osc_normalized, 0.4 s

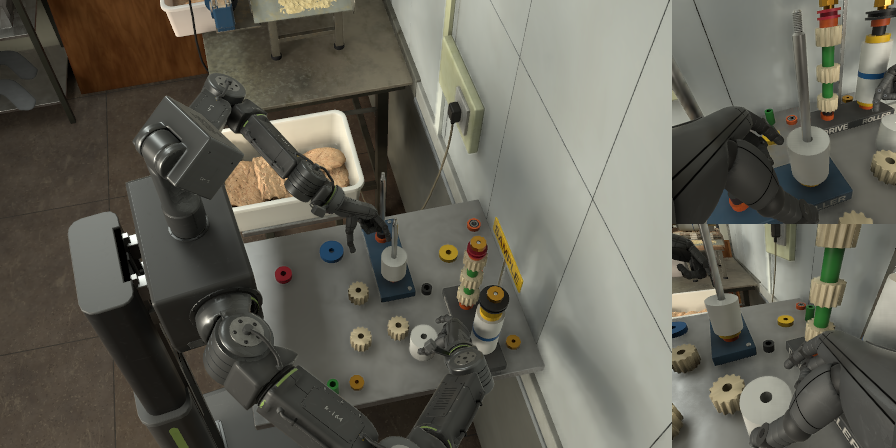R 455 -148 79, -41 48 -77, 76 65 0, 47, tips 13 -1 104, 13 79 105, 5 37 62, -8 34 55, -18 32 50. L 408 88 120, 6 -56 -83, -99 6 -11, 47, tips 13 2 104, 13 -80 105, 5 -36 62, -9 -34 53, -18 -33 48. Base. Camera 91 -784 1476, 16 57 -81, 95 -32 -4

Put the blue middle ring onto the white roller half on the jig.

[-0.002, 0.004, 0.002, 0.000, 0.000, 0.000, -0.16, 0.000, 0.000, 0.000, 0.000, 0.000, 0.000, 0.000, 0.000, 0.000, 0.000, 0.000, 0.000, 0.000, 0.000, 0.000, -0.161, 0.253, -0.144, -0.035, 0.088, -0.437, -0.18, 0.000, 0.000, 0.000, 0.000, 0.000, 0.000, 0.000, 0.000, 0.000, 0.000, -0.002, 0.006, 0.002, 0.002, 0.008, 0.000, 0.000, 0.000]
